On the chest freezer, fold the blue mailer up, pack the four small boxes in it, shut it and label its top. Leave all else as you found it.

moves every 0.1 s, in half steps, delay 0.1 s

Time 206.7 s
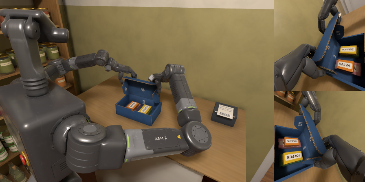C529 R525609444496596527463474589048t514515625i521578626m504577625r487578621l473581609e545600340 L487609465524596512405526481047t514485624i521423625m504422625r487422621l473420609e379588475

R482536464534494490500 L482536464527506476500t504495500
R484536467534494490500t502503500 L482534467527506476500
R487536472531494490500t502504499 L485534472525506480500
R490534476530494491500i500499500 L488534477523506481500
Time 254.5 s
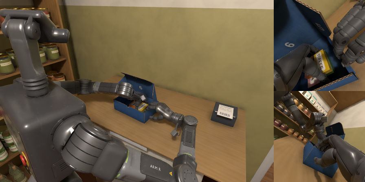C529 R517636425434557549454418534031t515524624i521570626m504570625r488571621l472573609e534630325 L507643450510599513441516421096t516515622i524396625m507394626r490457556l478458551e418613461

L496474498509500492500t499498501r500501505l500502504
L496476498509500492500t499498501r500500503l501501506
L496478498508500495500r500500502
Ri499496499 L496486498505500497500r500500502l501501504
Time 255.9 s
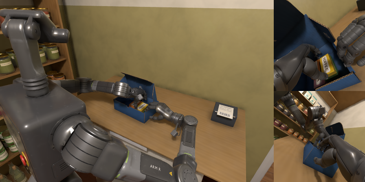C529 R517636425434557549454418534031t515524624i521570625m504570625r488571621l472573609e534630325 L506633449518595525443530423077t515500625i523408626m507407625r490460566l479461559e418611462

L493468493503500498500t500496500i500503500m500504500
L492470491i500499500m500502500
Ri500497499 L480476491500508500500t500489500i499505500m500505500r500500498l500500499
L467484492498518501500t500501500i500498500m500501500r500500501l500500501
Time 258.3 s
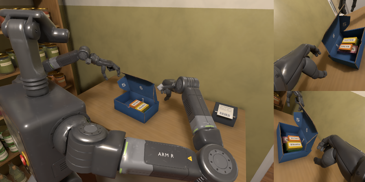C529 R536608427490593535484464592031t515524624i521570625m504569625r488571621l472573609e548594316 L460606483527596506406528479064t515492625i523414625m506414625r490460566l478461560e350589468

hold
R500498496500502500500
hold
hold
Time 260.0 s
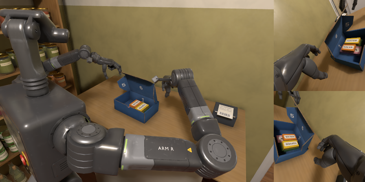C529 R537604429498596529494471596031t515524624i521570625m504569625r488571621l472573609e549591319 L461604485528596507407529479081t515501625i523405626m506406626r490461583l480464569e351589468

Li498493498r497437526l492434525
Li499496499r501465505l492447503
Lr502485498l499477494
Ll501492496
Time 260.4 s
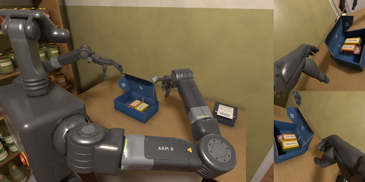C529 R537604429498596529494471596031t515524624i521570625m504569625r488571621l472573609e549591319 L461604485528596507407529479096t515512623i521394624m504394626r487398622l471400605e351589468

hold
Rt500499500i500501500m500502500r500501500l500501500 Lt500497501i500501500m500501499r500501500l500498499
R497500502t500493500i500506500m500507500r500506500l500506500 L505500497t500490501i500506501m500506499r500507500l500504502
R494502509t500492500i500508500m500508500r500508500l500508500 L514500496t500484501i500511501m500512500r500513500l500509505
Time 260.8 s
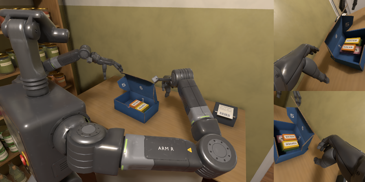C529 R537604429498596529494471596032t515523624i521570625m504570625r488571621l472573609e549591319 L461604485528596507407529479096t515511623i521395624m504394625r488394621l472396602e351589468

R492504514i500506500l500506500 L521502496i500515500m500513500r500512500
R492502517498500501500 L522502498498502501500t500489500i500513500m500513500r500512500l500506503
R490502518 L522502498t500488500i500512500m500512500r500512500l501508503
R490502518 L521502496t500493500i500512500m500512500r500512500l501510502
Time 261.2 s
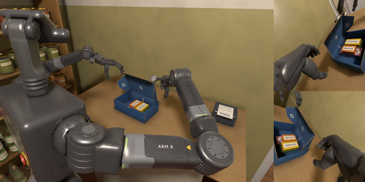C529 R536605432498596528494472596046t515516624i521577625m504577625r488578621l472580609e549592322 L465605485528596506406528479068t515494624i521412625m504410625r488410621l472405607e355590469

R492502517500502500500 L520502494t500495500i500506500m499510500r500505500l500511502
R491502515 L520502494t500496500i500505500m499505500r500505500l500506500
R491502515 L521502496m500503500l500505500
R489502516500500500500 L524502497t500497500r500503500
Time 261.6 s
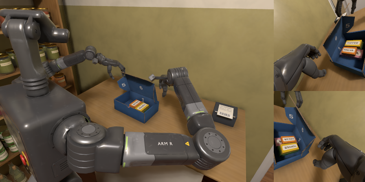C529 R535606436498596527495472596046t515516624i521577625m504578625r488579621l472580609e549592326 L469606485528596506406528479051t515486624i521421625m504421625r488419621l472417609e359591471

R490502518 L523502495498500501500t500496500i500503500m500503500e523496507
R492502517 L523502495t500499500i501500500m500501500
R487502517499500498500 L522500491501502502500t500495500i500503500m500501500
R477500517499496498500e498492523 L524500482503506501500t500501500i500499500m500499500
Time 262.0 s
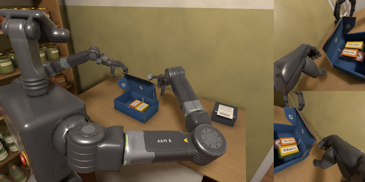C529 R533607440498596527495473596046t515516624i521577625m504578625r488579621l472580609e548592330 L474607484527596505406528479045t515483624i521423625m504423625r488421621l473419609e363591472

R469498519499494498500 L526498474503508501500
R467498518499492498500 L526498474503508501500
R467500518500492496500 L528498473504508502500
R468500517500492496500 L528498473504506502500
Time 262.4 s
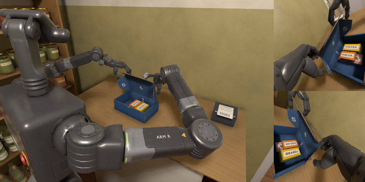C529 R528607443498596526491474596046t515516624i521577625m504578625r488579621l472580609e548591335 L479607480527596506405527484046t515484624i521423625m504422625r488421621l473419609e369591473

R468500517500492496500 L527500471503508501500
R469500515502492496500 L525502472504508500500
R470508505507492493500t502501500 L514508473508508495500
R473518491514490489500t502502500 L499518472516510488500
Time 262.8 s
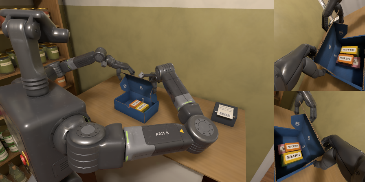C529 R522608447500596527484474595048t513514624i521577625m504578625r488579621l472580609e546591339 L484607475526596507404527490048t515485624i521423625m504422625r488421621l473419609e374592474

R477528479522490486500t502503500 L487528472520512483500t501498500
R480532475525488484500t502503500 L480532472523512481500
R481532474528490485500 L481532474522508479500
R482532476528492485500t502504500 L482532476521506477500t501497500
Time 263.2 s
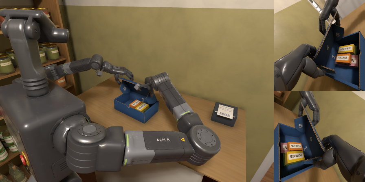C529 R518612445506592538476464590048t515514624i521577625m504578625r488579621l472580609e547597334 L483612471536592516407536500048t515485624i521422625m504422625r488421621l473419609e368596472

R483532477527494486500 L483532477520506478500
R486532481525494487500 L484532482520506478500
R487530482525494487500 L485530483519506481500
R489532483523494488500 L488530484519506481500
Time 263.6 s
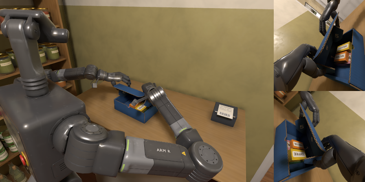C529 R515619441513582556466450580047t516515624i521578625m504578625r488579621l472580609e546605324 L480619467552581528414551511047t515484625i521422625m504422625r488421621l473419609e359602469

R492524486518496491500t500503500 L493522488515504486500
L496512493
Rt500503500
hold
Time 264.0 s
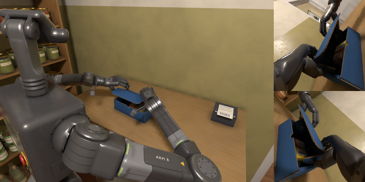C529 R513622439516575564462444574047t515516624i521578625m504578625r488579621l472580609e544612318 L478622465558574533419556517047t515484625i521422625m504422625r488421621l473419609e354607465

hold
L497504511478500495500i501501500
L494510520455498488500
Rt500502500 L491514527447492483500t500498499
R502498499i501499500 L489514521454486479500
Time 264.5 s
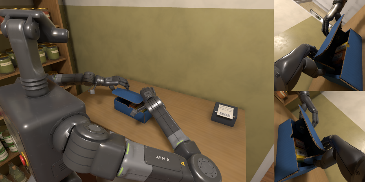C529 R514622439515575564462444574046t515517624i521578625m504578625r488579621l472580609e544611318 L478623467561576523421560509046t515483624i521422625m504422625r488421621l473419609e352606465

R513494490 L491514513468478475500e483564466
R524488478 L492514505479472473500t500501500i499500500e489598448
R533484470i500498500 L492508503490476480500e495584454
R534478467500502500500t499500500e510464459
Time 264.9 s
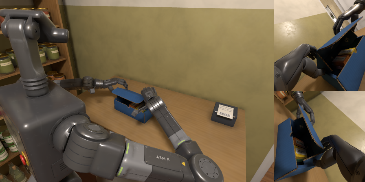C529 R516622437515575564462444574046t515517624i522578625m504578625r488579621l472580609e545609316 L477626469570570512432571484045t515482624i522422625m504422625r488421621l473419609e349617459

R524460471498516504500t500498500i499500500e504478476 L499500503501496497500t500504501
R508436476495534510500 L501500502t500505501
R493420481491546515500 L500502500t500505501i500502500
R488414484490552518500t500499500
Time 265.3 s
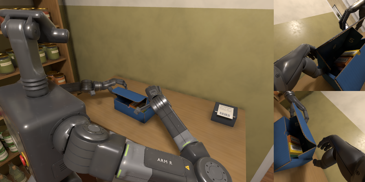C529 R520614431520577561471445578046t515517624i521577625m504578625r488579621l472580609e546605311 L476626470573567515436574478045t516481624i521421625m504422625r488421621l473419609e348622455

R468430494488546519500 Lt499506501
R443458507486536523500
R420486519484526527500 Lt499507501
R409500528482520528500e476492628 Lt499508501i500502500
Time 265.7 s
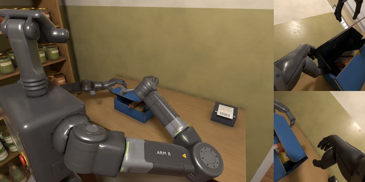C529 R515602429525584548504449586046t515516624i521577625m504578625r488579621l472580609e546604327 L476626470573567515436574478044t515481624i521422625m504422625r488421621l473419609e348622455

R408508529484516527500e468492622
R412512529485514526500e462494609 Lt499509500i500503500
R429520523488510519500
R450526517 Lt498510500
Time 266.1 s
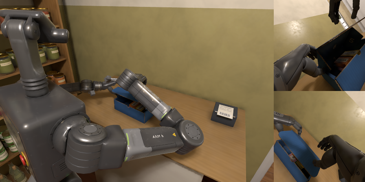C529 R497603435514592536523461589046t515516624i521577625m504578625r488579621l472580609e540603351 L476626470573567515437574478044t516481625i521422626m504422625r488421621l473419609e348623455

R472522508498502504500 Lt498510500
Lt498511500
R499500498
Lt498511500i500501500
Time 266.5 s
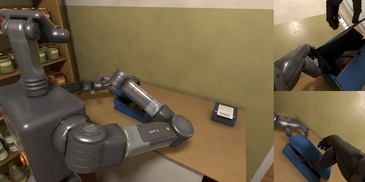C529 R490607437510594533527465590046t515516624i521577625m504578625r488579621l472580609e536605358 L476626470573567515437574478044t516482624i521423626m504422625r488421621l473419609e348623455

Lt497512500
R500502500
R501514502
R502524503 Lt497512500
R505530504 Lt497513500
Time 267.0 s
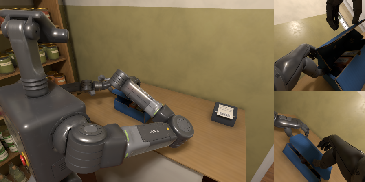C529 R490608437510594533527465590047t515516624i521577625m504578625r488579621l472580609e536606357 L476625470573567515437574478045t515482624i521423626m504422625r488421621l473419609e348623455

R509530506 Li500500499
R511528510 Li500499500
R513528513t499501500 Lt497514500
R512524516
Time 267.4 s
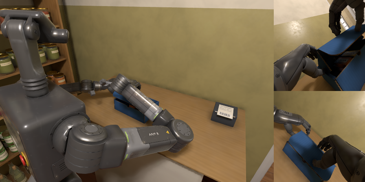C529 R491614439510594533527465590048t516515624i521577625m504578625r488579621l472580609e536609355 L476625470573567515437574478045t515483624i521423625m504422625r488421621l473419609e348623455

R516520518
R518516522t498504500 Lt498514500
R519514523t499505499i500499500r500496500l500497500 Lt498515500
R519510523t500509499i500496500m500499500r500494500l500495500
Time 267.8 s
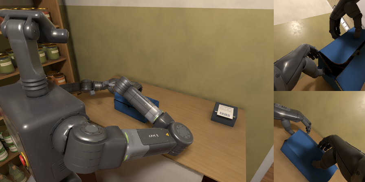C529 R493618442510594533527465590051t515512625i521578625m504578625r488579621l472580609e536612354 L476625470573567515437574478046t514483624i521422626m504422625r488421621l473419609e348623455

R516506518t501510499
R510504513 Lt500515500
Rm500499500l500499500
Lt501515500
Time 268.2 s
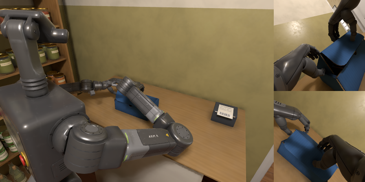C529 R496620445510594533527465590048t515513624i521575625m504577625r488573621l472575609e536612354 L476625470573567516437574479046t513483624i521422626m504422625r488421621l473419609e348622455

Rt500507500i500500499
R503500501502500499500 Lt502515500
R503500501507498496500t500509499i500499500 L502510499
R501500502514494492500 L502514499t503515500
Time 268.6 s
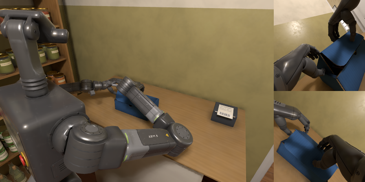C529 R496620446511594533527465590047t515514624i521575625m504576625r488573621l472575609e536612354 L476625470573567516437574479046t513484624i521422626m504422625r488421621l473419609e348622456

R504500502520492490500
R504502502521492489500i500498500e507514470 L503514498t503516500
R504502502521492489500t500506500
R502502503521492489500 Lt503517501
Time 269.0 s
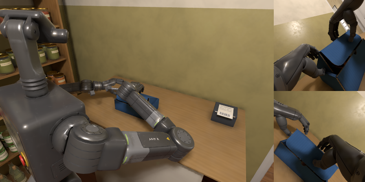C529 R496620446514589544521454586044t515516624i521575625m504576625r488573621l472575609e537615350 L476626470573566516437574479045t514482624i521422626m504422625r488421621l473419609e348622455

R501502502516494492500 Lt502518501
hold
Rt501505499 Lt503519500
hold
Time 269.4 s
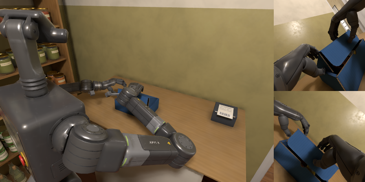C529 R496620446517583553515445582043t515517624i521574625m504576625r488573621l472575609e537617346 L476625470573567516437574479045t515482625i521422626m504422625r488421621l473419609e348622455

hold
R504508502510496496500 Lt503520499
R503516501519494493500
R500524496521496492500
R497526492519498493500
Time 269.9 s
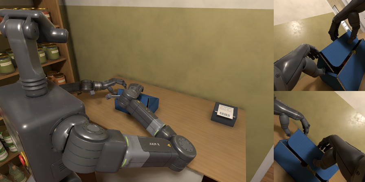C529 R496621447518580557512440579042t515518624i521574625m504576625r488573621l472575609e537619343 L476626470573567516437574479045t515482624i521422626m504422625r488421621l473419609e348622455

R497528492515498493500 Lt503520499
R497528492513498494500
R500518496t500506500i500497500m500498500r500499500l500498500
Ri500496500r500497500l500497500
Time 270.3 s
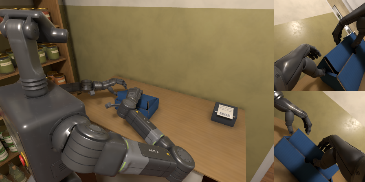C529 R496625445521573565508432573042t515519624i521575625m504576625r488573621l472575609e535626337 L476625470573567516437574479046t516483624i521422626m504422625r488421621l473419609e348622455

Rt500505500m500498500 Lt502517500
Lt502516499
Rt500506499i500495499m500498500r500498500l500498500
Lt502515499
Lt502514500
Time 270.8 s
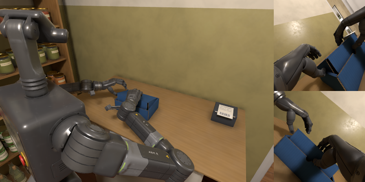C529 R496626445521572566508431572039t515519624i521574625m504573625r488569621l472571609e534627336 L476626470573567516436574479046t516483623i521422626m504422625r488421621l473419609e348622455

R501500502 Lt502513500
Lt502512500
Lt502511500
Lt502510500
Lt502510500
R499498498492502503500t500503500i500498500 L503508498t502510500
R497494492475508506500t501500500i500500501e509470537 L502506499
R495490489462512507500t500499500i500501500m500501500r500501500l500501500e508456559 L500504500t502509501
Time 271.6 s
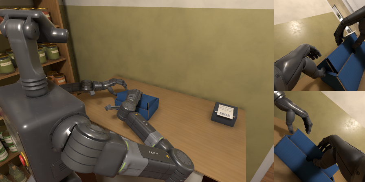C529 R496626445521573565508432573039t515519624i521574625m504572625r488568621l472571609e534627337 L476626470573567516436574479045t516482621i521422626m504422625r488421621l473419609e348622455

R493488485456514509500t500498500i500501500m500502500r500502500l500502500e505452568 L500502500
R492496484462512507500t500497500i500501499m500502500r500503500l500503500 L499500498t501508501
R492506484473508505500t500496500i500501500m500502500r500504500l500504500 Lt500507501
R496516486t500495500i500503499m500506500r500510500l500509500
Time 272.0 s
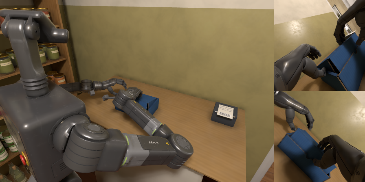C529 R494625442522588542518454587044t515518624i521578626m504576625r488570621l472572609e535619348 L476626471573567515436574478046t518483622i521422626m504422625r488421621l473419609e348622456

R497520488i500503500m500506500r500510500l501508500 Lt499505501
R497524492i500502500m500505500r500508500l501507500 Lt498506501
R499524494m500503500l500504500
R500522496m500501500 Lt498506501
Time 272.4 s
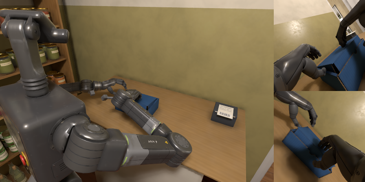C529 R494629439521590537520459589055t515513624i521583625m504582625r488581622l473581609e535620348 L476626471573567515436574478045t517482622i521422626m504422625r488421621l473419609e348622455

R501522497m500499500l500501500 Lt498506501
R501522497m500498500
R501522497i500498499 Lt497506501
R501516497
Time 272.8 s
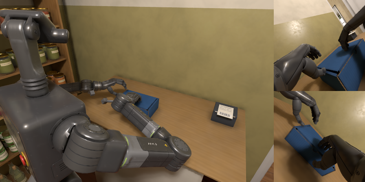C529 R493634439521590537520459589055t515513624i521584625m504582625r488582622l472584609e534622346 L476626470573567515436574478045t517482623i521422626m504422625r488421621l473419609e348622455

R499510498i500497499 Lt497506501
R499504498498500501500i500497500 Lt497506501
Ri500497501
Rm500498501 Lt497507501
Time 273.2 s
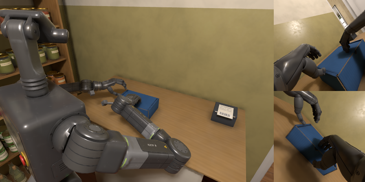C529 R493635439521590538520458589055t515512624i521583625m504583625r488582622l472584609e534624346 L476626470573567515437574478045t516482624i521422626m504422625r488421621l473419609e348622455

R501502497t500503500i500495500m500497500r500497500l500498500 L501502502t498502501i500503500m500503500r500503500l500502500
R502490496t500509500i500491500m500492500r500492500l500492500 L498490501t499498501i500505500m500505500r500505500l500504500
R505474492t500512500i500488500m500488500r500488500l500489500 L494476499t499497500i500506500l500505500
R509450487t500511500i500488500m500488500r500489500l500489500e514470508 L489454497t500496500i500506500m500505500r500505500l500505500
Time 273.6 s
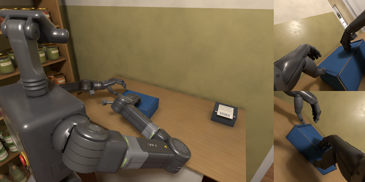C529 R493635438521591537520459589046t515517624i521578625m504578625r488577622l472579609e534623346 L475625471573567515436574478041t515482625i521426626m504426625r488425622l473422609e348622456

R514434482t500501500i500499500m500499500r500496500l500496500e519460504 L486440497502502503500t500495500i500506500m500505500r500505500l500505500
R536438475500502500500t501512498i500494499m500497499r500497500l500497500e526460481 L485446498502508511500t500496500i500506500m500505500r500505500l500505500
R564452470501504502500t500501500i500496500m500497500e531466452 L485460502503514520500t500496500i500506500m500505500r500505500l500505500
R586470468501506502500t500505499i500496499m500497499e534472427 L486480508504518526500t500496500i500506500m500505500r500505500l500505500e492406529
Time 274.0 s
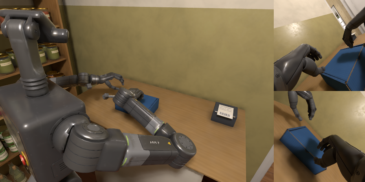C529 R498624435521591537521459589028t515528623i521570625m504571625r488569622l472571609e537617345 L472616471570570513432571481029t515476624i521433626m504431625r488430622l473429609e345612459

R595482467502506503500t501515496i500491498m500493499e531476417 L490494511505520530500t500496500i500506500m500505500r500505500l500505500e502428522
R602488467502506503500t500499500i501500500m500499500e527476410 L491504513502522534500t500495500i500506500m500505500r500505500l500505500
R613488462502506503500t500506499i500497500m500498500e522472399 L491506515503526538500t500495500i500506500m500505500r500505500l500505500
R621486460501508502500t499490503i500504502m500502501e517468400 L490508514503530543500t500495500i500506500m500505500r500505500l500505500
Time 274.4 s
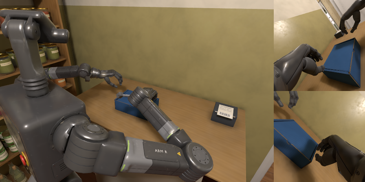C529 R517620429521591537525459588016t516534622i521564624m504566625r488568622l472570609e543612330 L470616473555583507417556492017t515471625i521440626m504438625r488437622l472435609e345597464

R626484459501508502500e511464404 L490508511504534545500t500495500i500507500m500505500r499505500l500505500
R626486459502508503500e506466411 L490510511505534546500t500495500i500507500m500505500r500505500l500505500
R626486459504508502500i500501500e500466417 L491510513504532545500t500495500m500505500r500505500l500505500
R624486458502508503500 L491514513505532546500t500495500m500505500r500505500l500505500
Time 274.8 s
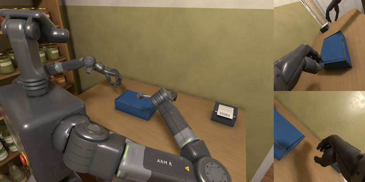C529 R541618421521591536530459586025t515527624i521567626m504567625r488568622l472570609e546605311 L467618476529596501405528513005t515465625i521448626m504444625r488443622l472441609e353593469

R623484459501508502500 L490512514505532546500t500495500m500505500r500505500l500505500
R624486460501508502500 L490510511504526537500t500494500r500504500
R626486459503508501500 L494504506502514522500t500496500m500501500
R623484459504508502500 Lt500494498i500502499m500501499
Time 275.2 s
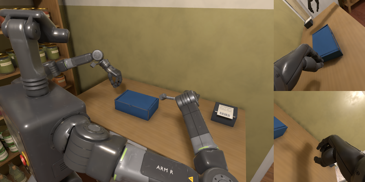C529 R566616413521591536536458584026t515527625i521567626m504567625r488568622l472570609e545599299 L464621479502600501405502532000t515461625i521450625m504449625r488448622l472446609e367591473

R621484460502508503500 L496498498t500495498i500501499m500501499
R623484459501508502500
R624484460501508502500 Lm500501500
R622484461503508501500 Lt501494498i500501499
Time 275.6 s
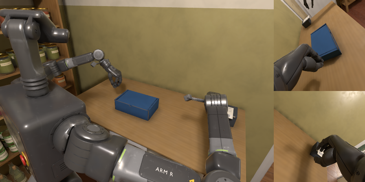C529 R590613405521591536541458581026t515527625i521567626m504567625r488568622l472570609e545596296 L464621479500600501406500533000t514461625i521451625m504450625r488449622l472447609e368590473

R622484461503508501500
R612488463501508502500 Lt501495499
R590488470501506502500e510490534 Li500499500
R557492478e506492525 Lt501496498
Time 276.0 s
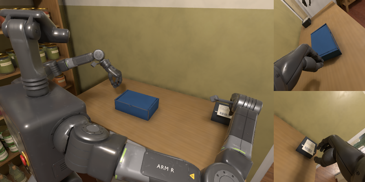C529 R614611398521591536546458578026t515527625i521567626m504567625r488568622l472570609e546596301 L464621479500600501405500533000t514461625i521452625m504450625r488449622l472447609e368590473

R526494489 Lt501496498
hold
R497498499 Lt501494499
hold
hold
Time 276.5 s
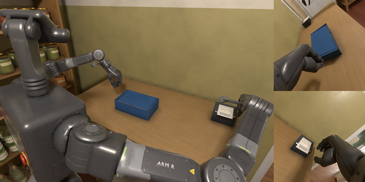C529 R619610396522591536546458578026t515527625i521567626m504567625r488568622l472570609e547595304 L464621479500600501405500533000t514461625i521452625m504450625r488449622l472447609e368590473

Lt501496498
Lt500497498i500499500
R496496500 L497498502t500496498
hold
Lt501495499
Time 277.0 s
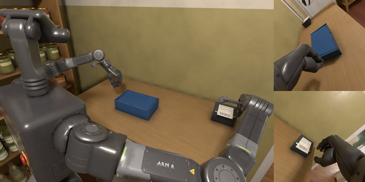C529 R619610396522591536546458578026t515527625i521567626m504567625r488568622l472570609e547595304 L464621479500600501405500533000t514461624i521452625m504450625r488449622l472447609e368590473

hold
hold
R493510504507502496500
R489526512515502490500 Li501499500
R481548519524500485500
